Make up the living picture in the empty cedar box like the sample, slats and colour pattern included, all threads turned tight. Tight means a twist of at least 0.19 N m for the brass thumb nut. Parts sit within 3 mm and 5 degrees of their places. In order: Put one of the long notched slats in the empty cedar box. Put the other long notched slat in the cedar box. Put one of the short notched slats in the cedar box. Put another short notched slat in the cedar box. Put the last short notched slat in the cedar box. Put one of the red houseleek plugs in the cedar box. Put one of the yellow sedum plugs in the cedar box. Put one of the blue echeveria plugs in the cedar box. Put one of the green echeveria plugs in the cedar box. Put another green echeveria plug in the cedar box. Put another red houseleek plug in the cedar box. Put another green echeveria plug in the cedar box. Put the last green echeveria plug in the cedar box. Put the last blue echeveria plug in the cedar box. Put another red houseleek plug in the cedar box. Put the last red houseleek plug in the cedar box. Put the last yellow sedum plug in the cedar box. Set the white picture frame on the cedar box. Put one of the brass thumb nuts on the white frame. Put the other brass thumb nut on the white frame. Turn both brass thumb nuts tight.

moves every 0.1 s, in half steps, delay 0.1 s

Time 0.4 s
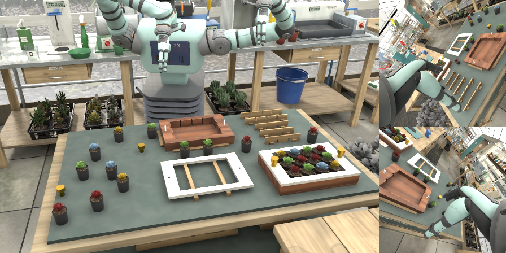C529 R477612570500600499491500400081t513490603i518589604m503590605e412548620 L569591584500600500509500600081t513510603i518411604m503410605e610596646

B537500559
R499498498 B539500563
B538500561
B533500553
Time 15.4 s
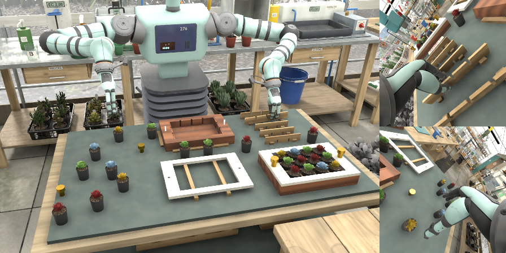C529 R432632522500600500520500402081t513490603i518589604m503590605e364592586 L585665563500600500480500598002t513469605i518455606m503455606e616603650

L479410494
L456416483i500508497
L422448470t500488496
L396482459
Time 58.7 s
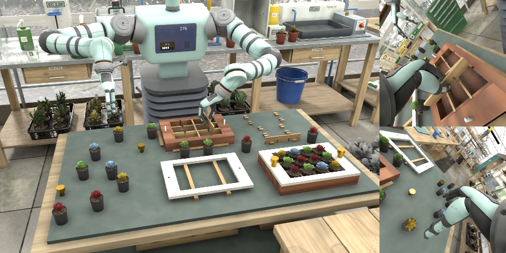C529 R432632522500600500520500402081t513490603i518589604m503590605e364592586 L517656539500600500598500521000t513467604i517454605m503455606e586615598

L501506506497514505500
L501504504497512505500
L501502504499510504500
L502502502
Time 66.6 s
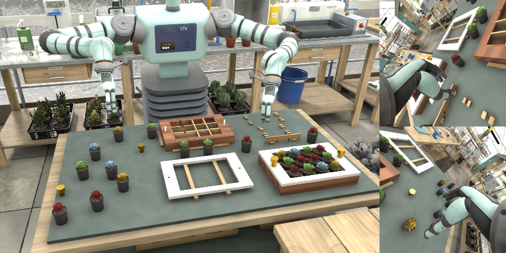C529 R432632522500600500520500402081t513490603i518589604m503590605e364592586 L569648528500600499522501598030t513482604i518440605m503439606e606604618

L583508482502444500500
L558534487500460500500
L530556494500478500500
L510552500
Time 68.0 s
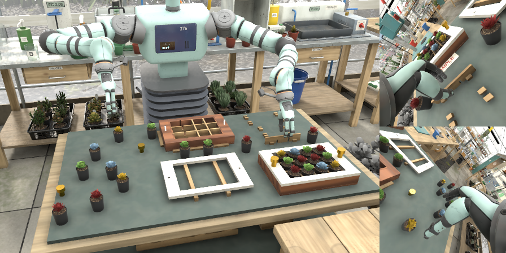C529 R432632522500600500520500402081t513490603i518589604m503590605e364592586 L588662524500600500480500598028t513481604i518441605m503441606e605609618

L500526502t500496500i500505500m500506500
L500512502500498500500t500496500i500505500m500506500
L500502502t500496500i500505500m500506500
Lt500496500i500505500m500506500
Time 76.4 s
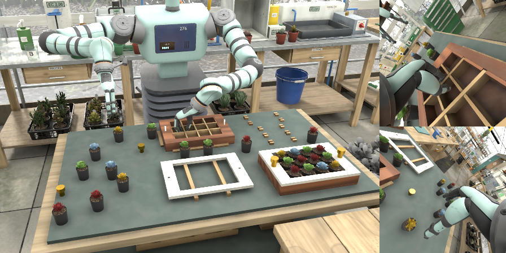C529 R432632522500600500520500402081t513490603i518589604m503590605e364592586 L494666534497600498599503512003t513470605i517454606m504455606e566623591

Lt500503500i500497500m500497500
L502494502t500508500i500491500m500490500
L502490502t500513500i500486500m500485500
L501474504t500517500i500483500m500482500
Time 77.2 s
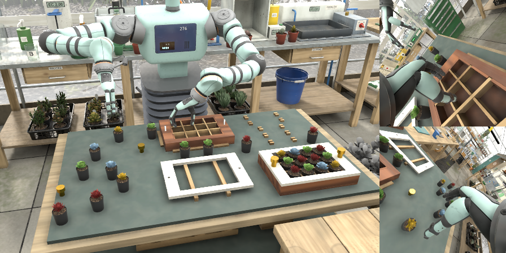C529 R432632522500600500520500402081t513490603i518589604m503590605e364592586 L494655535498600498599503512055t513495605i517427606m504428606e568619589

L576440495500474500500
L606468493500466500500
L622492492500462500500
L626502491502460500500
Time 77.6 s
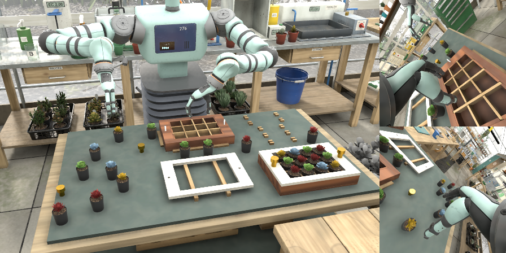C529 R432632522500600500520500402081t513490603i518589604m503590605e364592586 L512645533498600497594503533058t513496605i517426606m504426606e580612593

L625502488502458498500
L624502490502458498500
L624502490500458500500
L624504490500460498500
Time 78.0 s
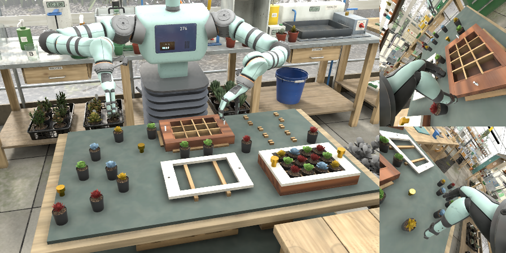C529 R432632522500600500520500402081t513490603i518589604m503590605e364592586 L540646531499600498579502561058t513496605i517426606m504426606e595610605

L624502490500460498500
L625502488500458500500
L622502490502458500500
L622502490502458498500
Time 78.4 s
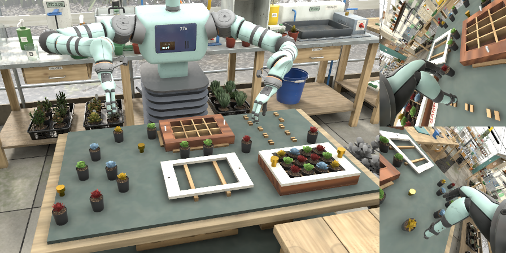C529 R432632522500600500520500402081t513490603i518589604m503590605e364592586 L568647528499600498556502583058t513496605i517426606m504426606e604608616

L622502490500460498500
L625502488500460498500
L622502490500460498500
L610502491500462498500
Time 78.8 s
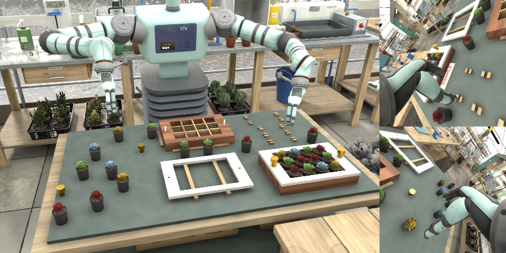C529 R432632522500600500520500402081t513490603i518589604m503590605e364592586 L596648526500600500528500596058t513496605i517426606m504426606e607606621

L593500492500468498500
L564498494500478500500
L535498497500486500500
L515498499
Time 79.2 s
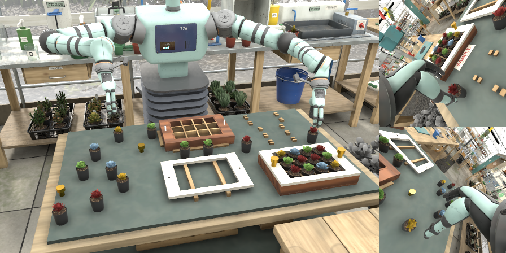C529 R432632522500600500520500402081t513490603i518589604m503590605e364592586 L614649524499600500507500600058t513496605i517426606m504426606e607605620

L502496500498498498500
L498496502
hold
hold
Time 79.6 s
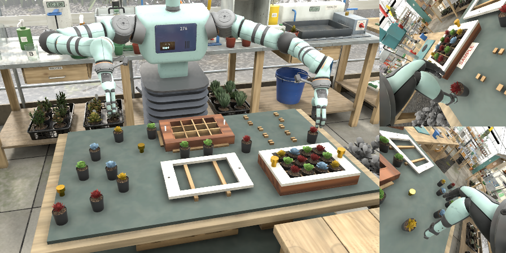C529 R432632522500600500520500402081t513490603i518589604m503590605e364592586 L615649524500600500505500600058t513496605i517426606m504426606e607605620

hold
hold
L498496502
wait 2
L497512504t500498500i500501500m500503500
L497528504t500496500i500503500m500505500
L498540502
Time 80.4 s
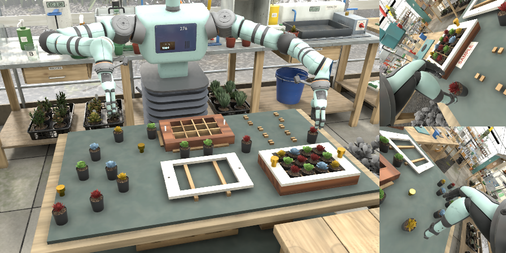C529 R432632522500600500520500402081t513490603i518589604m503590605e364592586 L615651524500600500506500600056t513495605i517426606m504427606e607605620

L498546502t500496500i500504500m500505500
L498538502t500496500i500504500m500505500
L497526504i500504500m500506500
L497512504t500496500i500504500m500506500
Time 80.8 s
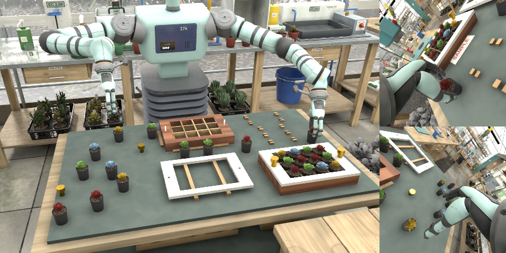C529 R432632522500600500520500402081t513490603i518589604m503590605e364592586 L614661524500600500505500600046t513490605i517431606m504433606e606610619

Lt500496500i501505500m500506500
Lt500496500i501505500m500506500
Lt500496500i500506500m500506500
Lt500499500i500506500m500502500
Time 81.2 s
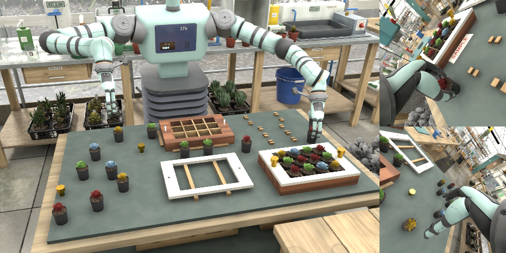C529 R432632522500600500520500402081t513490603i518589604m503590605e364592586 L614662524500600500505500600037t513487605i518436606m504439606e605611619

Lt500501500i500506500
Li500506500m500500499
L500494502
L500476502t500493499i500502499m500503499
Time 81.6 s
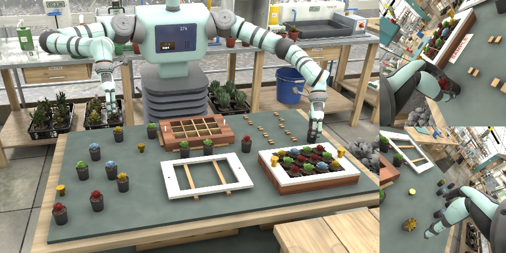C529 R432632522500600500520500402081t513490603i518589604m503590605e364592586 L614662524500600500506500600034t513489605i518443606m504441606e605611619

L500456502t500489498i500503498m500504499
L497432504e509464498
L493416507500502500500i500505499m500504499
L460424515500506500500t500493499i499504499
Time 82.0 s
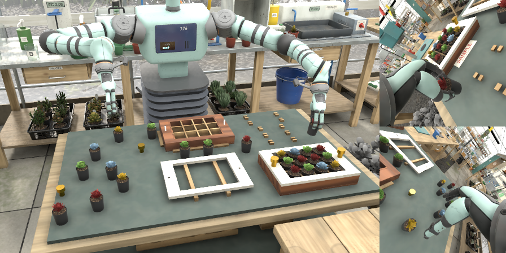C529 R432632522500600500520500402081t513490603i518589604m503590605e364592586 L614651524500600500506500600032t513486604i518442605m503442605e607606620

L424442524500512500500
L398466533502516500500
L384486538502518502500t501492499i500505499
L380496539500520502500t501491499
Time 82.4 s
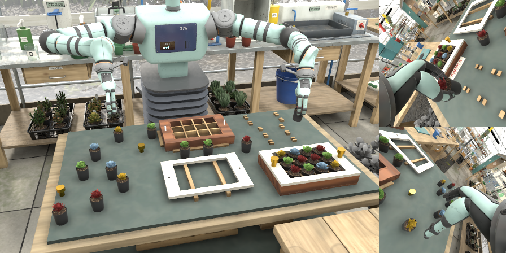C529 R432632522500600500520500402081t513490603i518589604m503590605e364592586 L597641529501600500515500599032t513487604i517442605m503442605e610600624

L378498539500520502500t501490499
L378498539502520502500m500504499
L376498538502520500500
L376498538500520500500
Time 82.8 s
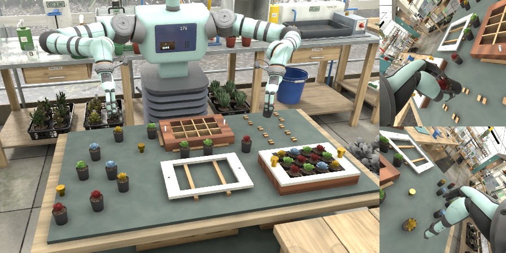C529 R432632522500600500520500402081t513490603i518589604m503590605e364592586 L570641537501600500529500596032t513486604i518442605m503442605e611600625

L378498539500520502500
L380496539502520502500
L378496539502520502500
L378496539500520502500
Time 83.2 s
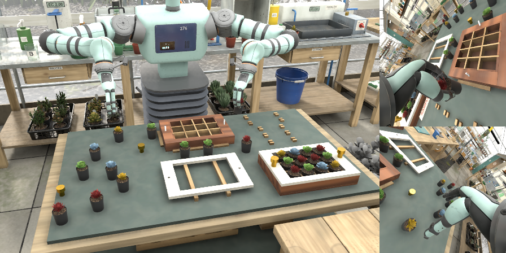C529 R432632522500600500520500402081t513490603i518589604m503590605e364592586 L543641545501600500543500590032t513486604i518442605m503442605e607602619

L387500537500518502500
L413522529502514500500
L443542519500510500500
L473542511t499492499
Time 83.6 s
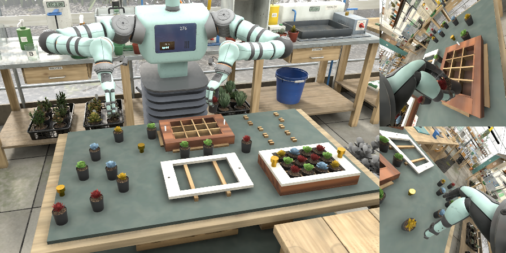C529 R432632522500600500520500402081t513490603i518589604m503590605e364592586 L523643551501600500553500585032t513486604i518442605m503442605e599606608

L493530505t499494500i500504500
L501516504
Lt500493499
hold
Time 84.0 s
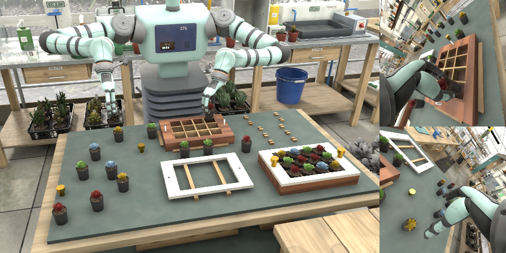C529 R432632522500600500520500402081t513490603i518589604m503590605e364592586 L519651552500600500555500584032t512487605i518443606m503442605e597612607

hold
hold
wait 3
L504498503
hold
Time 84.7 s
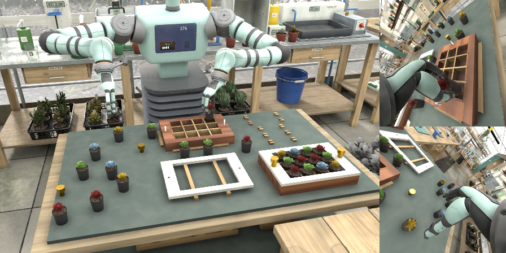C529 R432632522500600500520500402081t513490603i518589604m503590605e364592586 L519651552500600500555500584032t513487604i518443606m503442605e597612607

hold
hold
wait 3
L498510500
L498526498
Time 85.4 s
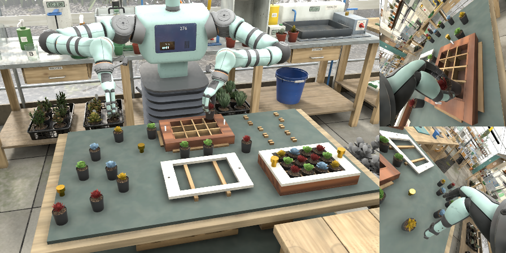C529 R432632522500600500520500402081t513490603i518589604m503590605e364592586 L519651552500600500555500584032t513487604i518443606m503442605e597612608

L498534500
L500534502
L502526502
L502514502
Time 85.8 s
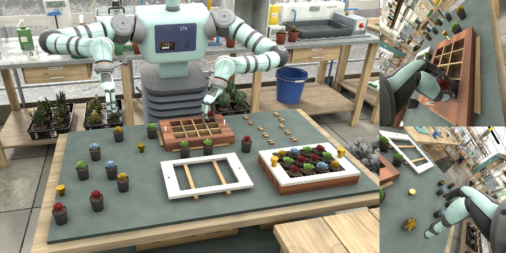C529 R432632522500600500520500402081t513490603i518589604m503590605e364592586 L519659551500600500555500584032t513487604i518443606m503442605e596616608

hold
L500498502
L500498502
hold
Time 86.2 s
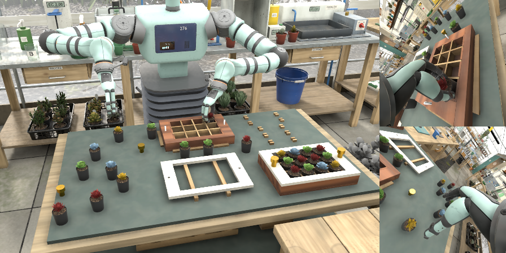C529 R432632522500600500520500402081t513490603i518589604m503590605e364592586 L519660551500600500555500584032t513487604i518443606m503442605e595618609

R501500504500498500500t500502501i500498501m500497500 Lt501494500i500503499m500503499
R502516509500492500500t500508501i500492501m500492500 L502498502t500498500i500501500m500501500
R503534517500484500500t500511501i500489501m500488500 Lt500501500i500499500m500499500
R505556525500474500500i500489500m500488500 Lt500501500i500498500m500498500
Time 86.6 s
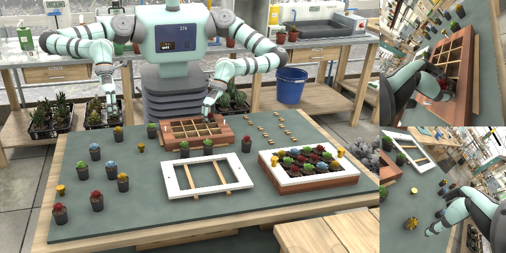C529 R432634522500600500523500403081t513492604i518586605m503586605e364593586 L519660551500600500555500584033t513488605i518443606m503442605e595618609

R506568530498468500500t500514501i500493501m500497500 Lt500502500i500498500m500498500
R505554525498474500500t500501500i500499500m500499500 Lt500502500i500497500m500497500
R503532517500484500500t500505500i500497500m500497500 Lt500505500i500492500m500493500
R502514509500492500500t501523497i500484499m500490499 Lt500506500i500486500m500490500
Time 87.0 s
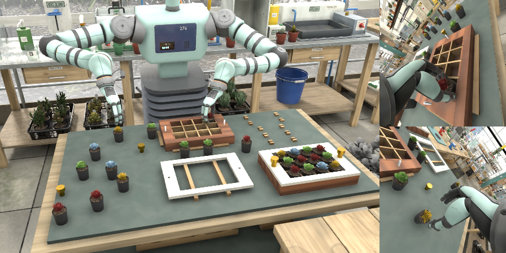C529 R433648528500600500543500410060t513504605i518575606m503577605e361598591 L519660551500600500554500584038t513490605i518440606m503439605e595618609

Rt500500499i500501500m500498500 L502492502t500503500i500490500
R502498502i500504499 L502478502t500499500i500496500
L502462502t500498500
Rt500494500 L506440501502498500500
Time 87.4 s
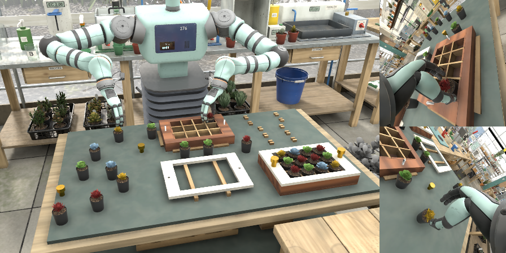C529 R433649528500600500545500411053t513508604i518573605m503574605e361599591 L519658551500600500554500584051t513493605i518429606m503430605e596617609

Ri500501500 L516422501502494500500
L551430502500482502500
L587448503500468500500
L605464505500462500500
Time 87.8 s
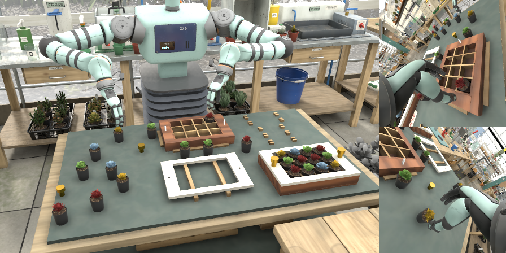C529 R433649528500600500545500411058t513504604i518575605m503575605e361599591 L524645551500600500549500587050t513492605i518429606m503430605e600607609

L609472503500460500500
L612476502500458500500
L610476502500458498500
L610476502500458498500
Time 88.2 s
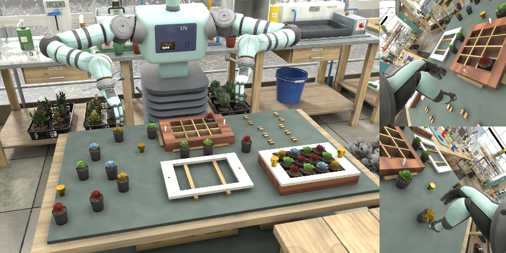C529 R433649528500600500545500411058t513504604i518575605m503575605e361599591 L551638552499600500516500599050t513492605i518429606m503430605e610598623

L606476503500460498500
L593478502500464500500
L577482503500470500500
L553488502500480498500
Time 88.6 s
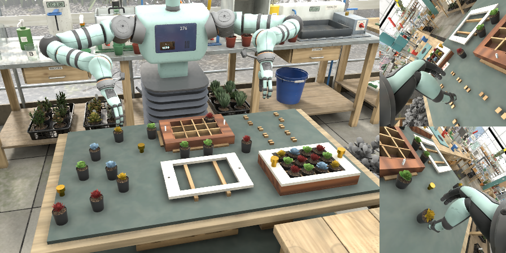C529 R433649528500600500545500411058t513504604i518575605m503575605e361599591 L573633552499600500487500599050t513492605i518429606m503430605e614589635

L530492502500488498500
L514494503
hold
hold
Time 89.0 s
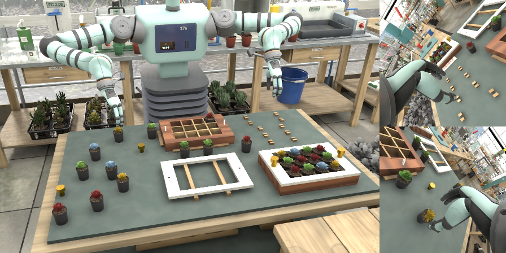C529 R433649528500600500545500411058t513504604i518575605m503575605e361599591 L579632552500600500480500598050t513492605i518429606m503430605e615587638

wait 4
L498498500
hold
hold
hold
